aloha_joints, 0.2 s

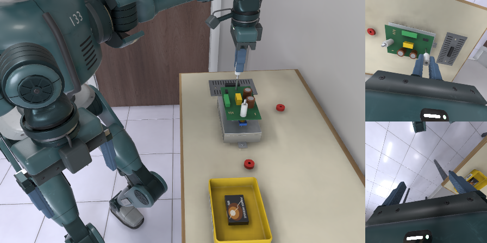R joints 108 42 -90 114 -73 95 -108, 391 -144 946, 0 0 -100, 0 100 0, 110. L joints 88 82 -71 118 98 -105 79, 354 376 919, 0 0 -100, -68 73 0, 15. Torso joints 269. Base. Camera 710 -232 1325, -52 54 -66, 74 67 -3
[1.534, 1.438, -1.243, 2.060, 1.710, -1.827, 1.387, 0.14, 1.888, 0.738, -1.576, 1.983, -1.271, 1.663, -1.883, 1.00, 0.269, 0.000, 0.000, 0.000]

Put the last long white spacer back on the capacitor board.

[1.510, 1.449, -1.255, 2.068, 1.691, -1.794, 1.380, 0.08, 1.888, 0.738, -1.576, 1.982, -1.271, 1.663, -1.883, 1.00, 0.269, 0.000, 0.000, 0.000]
